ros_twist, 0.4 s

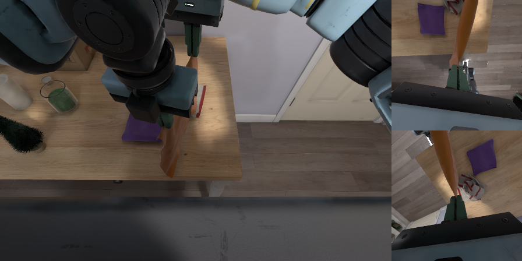R 555 5 1057, -2 1 -100, 27 96 0, 2. L 358 54 1056, 12 -2 -99, -26 -96 -1, 2. Base. Head 0 58. Camera 163 0 1337, 53 0 -85, 0 -100 0

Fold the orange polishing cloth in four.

right_twist: {linear: {x: 0.006, y: -0.041, z: -0.056}, angular: {x: -0.01, y: 0.00, z: 0.29}}
right_gripper: {position: 0.000}
left_twist: {linear: {x: -0.006, y: -0.097, z: -0.055}, angular: {x: -0.02, y: 0.00, z: 0.28}}
left_gripper: {position: 0.000}
cmd_vel: {linear: {x: 0.000, y: 0.000}, angular: {z: 0.000}}
head: {pan: 0.00, tilt: 0.00}
